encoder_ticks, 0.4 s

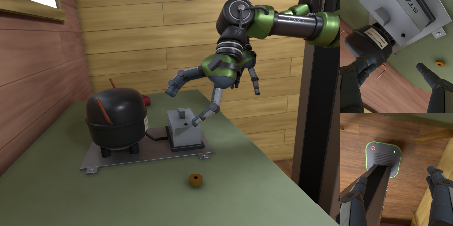R joints 2 -45 126 38 -94 72, 160 -156 910, 0 0 -100, 26 -97 0, 126, tips 0 -75 146, 12 74 147, -12 74 147. L joints -7 -18 119 -28 -85 -33, 479 226 986, 74 -7 -67, -40 75 -53, 87, tips 0 53 145, 12 -52 146, -12 -52 146. Torso joints 772. Base. Camera 564 766 1154, -8 -94 -32, -99 11 -8
2072,1542,3485,2481,975,2863,126,0,-75,146,12,74,147,-12,74,147,1967,1842,3398,1732,1086,1673,87,0,53,145,12,-52,146,-12,-52,146,772,0,0,2048

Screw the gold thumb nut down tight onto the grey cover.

2072,1542,3485,2481,975,2863,126,0,-75,146,12,74,147,-12,74,147,1979,1823,3389,1813,1106,2004,88,0,53,145,12,-52,146,-12,-52,146,772,0,0,2048
